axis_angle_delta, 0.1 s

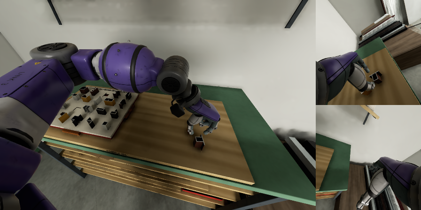R 370 -340 366, 0 0 -100, 97 -26 0, 96, tips 15 -12 123, 21 106 124, 4 106 125, -13 107 122. L 440 12 94, 0 0 -100, -45 89 0, 20, tips 15 -22 124, 15 -71 125, 6 -44 74, -11 -41 66. Base. Head 27 40. Camera 183 38 394, 68 35 -64, 45 -89 0

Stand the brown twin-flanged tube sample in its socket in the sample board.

right position: 0.0 0.0 -0.1
left position: -0.2 -1.0 -1.3; rotation: -0.07 -0.07 -1.00 2.3; gripper: 2.0; thumb: 0.0 0.0 0.0; index: 0.0 0.0 0.0; middle: 0.0 0.0 -0.1; ring: 0.0 0.0 0.0
base: 0.0 0.0 0.0
head: 0.0 -0.1
